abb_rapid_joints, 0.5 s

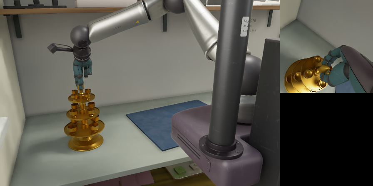R joints -11 55 56 80 95 -64 -91, 558 379 269, -1 0 -100, 100 -3 -1, 21, tips 15 29 124, 24 64 125, 6 65 125, -10 40 59, -21 40 54. Torso joints 830. Base. Camera -417 456 569, 89 -31 -34, -33 -94 -1
MoveAbsJ [-10.8,54.7,56.4,79.7,94.6,-64.0,-90.9], vmax, fine, tool0;
g_MoveTo 21.0;
Set_thumb [14.5,28.5,124.4];
Set_index [24.0,63.6,125.5];
Set_middle [6.2,65.5,125.2];
Set_ring [-9.8,40.2,59.1];
Set_little [-21.2,39.9,53.7];
Set_torso [830.3];
Set_base [0.0,0.0,0.0];

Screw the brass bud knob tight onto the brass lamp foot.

MoveAbsJ [-31.0,66.3,46.7,45.7,107.3,-102.4,-54.8], vmax, fine, tool0;
g_MoveTo 6.5;
Set_thumb [16.7,40.9,121.1];
Set_index [22.8,59.7,123.8];
Set_middle [6.0,61.6,124.1];
Set_ring [-9.9,41.2,57.1];
Set_little [-21.6,41.9,51.0];
Set_base [-0.2,0.1,0.0];
